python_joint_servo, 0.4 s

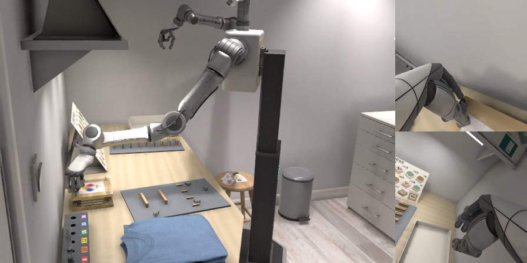R joints 52 95 -30 131 84 -71 46, 550 -366 552, 0 -1 -100, 99 17 0, 22, tips 15 32 134, 26 70 136, 7 70 135, -11 43 71. L joints 27 26 15 49 -21 -68 74, 593 691 79, 0 5 -100, -10 -99 -5, 3, tips 17 -36 122, 19 -62 124, 7 -48 70, -11 -45 62. Torso joints 904. Base. Camera -171 1937 772, 21 -93 -30, -97 -23 2
right.servo_j([0.900, 1.666, -0.530, 2.284, 1.459, -1.243, 0.804])
right.gripper.move(0.022)
right.move_thumb(0.015, 0.032, 0.134)
right.move_index(0.026, 0.070, 0.136)
right.move_middle(0.007, 0.070, 0.135)
right.move_ring(-0.011, 0.043, 0.071)
left.servo_j([0.464, 0.462, 0.266, 0.864, -0.360, -1.185, 1.283])
left.gripper.move(0.003)
left.move_thumb(0.017, -0.036, 0.122)
left.move_index(0.019, -0.062, 0.124)
left.move_middle(0.007, -0.048, 0.070)
left.move_ring(-0.011, -0.045, 0.062)
torso.move(0.904)
base.move(0.000, 0.000, 0.000)

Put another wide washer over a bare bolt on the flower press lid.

right.move_thumb(0.015, 0.031, 0.135)
right.move_ring(-0.011, 0.043, 0.072)
left.servo_j([0.468, 0.464, 0.261, 0.840, -0.362, -1.167, 1.294])
left.gripper.move(0.000)
left.move_thumb(0.017, -0.041, 0.121)
left.move_index(0.020, -0.057, 0.122)
left.move_middle(0.007, -0.047, 0.071)
